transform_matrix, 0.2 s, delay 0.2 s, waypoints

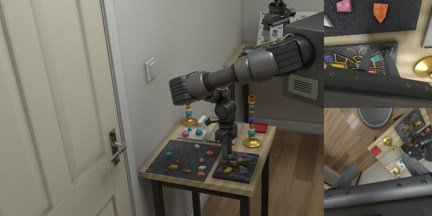R 315 -32 484, 0 0 -100, 0 100 0, 110. L 375 220 36, 0 0 -100, 18 -98 0, 30. Camera -698 1339 989, 73 -54 -42, -62 -78 -9
right matrix: -1.000 0.001 0.000 0.315 0.001 1.000 0.000 -0.032 0.000 0.000 -1.000 0.484; gripper: 0.110
left matrix: 0.983 0.184 0.001 0.375 0.184 -0.983 0.000 0.220 0.001 0.000 -1.000 0.036; gripper: 0.030

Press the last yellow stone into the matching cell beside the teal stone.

right matrix: -1.000 -0.002 0.000 0.315 -0.002 1.000 0.000 -0.032 0.000 0.000 -1.000 0.484
left matrix: 0.965 0.262 0.002 0.396 0.262 -0.965 0.001 0.259 0.002 0.000 -1.000 0.052
